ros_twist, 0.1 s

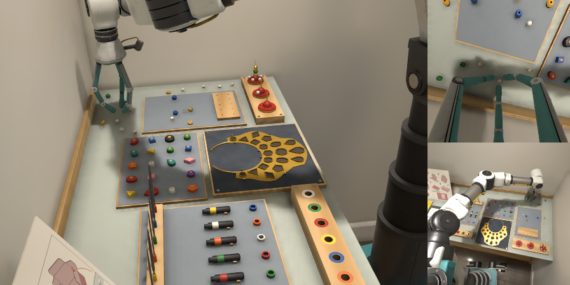R -445 -679 44, 1 1 -100, 91 -40 0, 21, tips 0 -17 199, 15 8 199, -15 8 199. Base. Camera 787 -717 658, -83 21 -53, 27 96 -4

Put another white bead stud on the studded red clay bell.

twist: {linear: {x: 0.000, y: 0.000, z: 0.000}, angular: {x: 0.00, y: 0.00, z: 0.00}}
gripper: {position: 0.022}
thumb: {thumb_x: 0.000, thumb_y: 0.000, thumb_z: 0.000}
index: {index_x: 0.000, index_y: 0.000, index_z: 0.000}
middle: {middle_x: 0.000, middle_y: 0.000, middle_z: 0.000}
cmd_vel: {linear: {x: 0.000, y: 0.000}, angular: {z: 0.00}}
